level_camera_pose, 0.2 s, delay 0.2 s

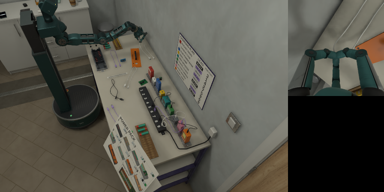R -15 1243 1749, 24 96 13, -84 28 -46, 0, tips 0 -5 136, 7 4 136, -7 4 136. Base. Camera 1298, 1 77 64, 100 -1 0
R496811687524596513416528454000t500500500i500500500m500500500 B500500500

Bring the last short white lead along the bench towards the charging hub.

R500797676528595512414530459012t500515487i478487478m521488479
